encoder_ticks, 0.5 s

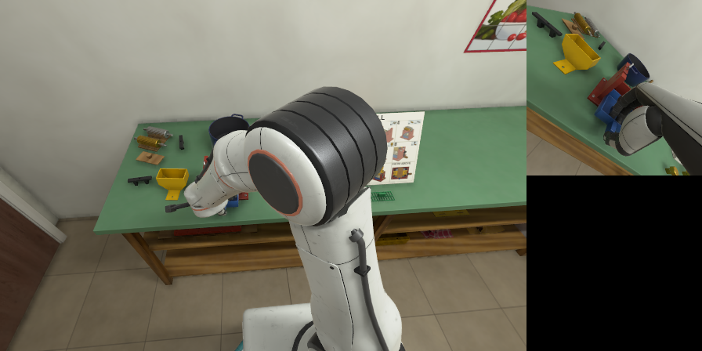R joints -38 18 127 -91 32 102, 534 245 44, 5 -11 -99, 100 0 5, 22, tips 23 45 176, 34 88 177, 9 88 177, -15 61 79, -31 59 72. Torso joints 502. Base. Head -5 48. Camera 20 151 766, 67 -6 -74, -9 -100 0
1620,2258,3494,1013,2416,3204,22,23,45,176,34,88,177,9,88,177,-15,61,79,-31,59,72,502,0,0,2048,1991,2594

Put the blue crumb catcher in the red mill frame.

1632,2269,3475,1018,2410,3190,7,27,73,166,32,76,174,9,75,172,-14,61,79,-30,59,72,502,0,0,2048,1991,2594
